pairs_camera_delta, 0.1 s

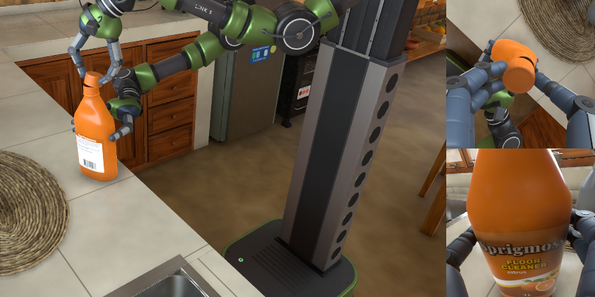R -307 -43 999, -42 53 -74, -91 -29 31, 91, tips 0 -54 145, 12 54 147, -12 54 147. L -290 -166 930, -25 90 37, -97 -25 -3, 29, tips 0 22 144, 12 -23 146, -12 -23 146. Camera 1556, 9 -84 -54

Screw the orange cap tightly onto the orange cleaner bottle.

R: position x=+0 y=+0 z=+1 rotation rx=+0.1 ry=+0.0 rz=+0.1 grip=-15 thumb thumb_x=+0 thumb_y=+38 thumb_z=-5 index index_x=+0 index_y=-31 index_z=-2 middle middle_x=+0 middle_y=-32 middle_z=-2 | L: position x=-6 y=+2 z=-4 rotation rx=+0.5 ry=+0.1 rz=+0.0 grip=-15 thumb thumb_x=+0 thumb_y=-29 thumb_z=-13 index index_x=+0 index_y=+27 index_z=-11 middle middle_x=+0 middle_y=+26 middle_z=-11
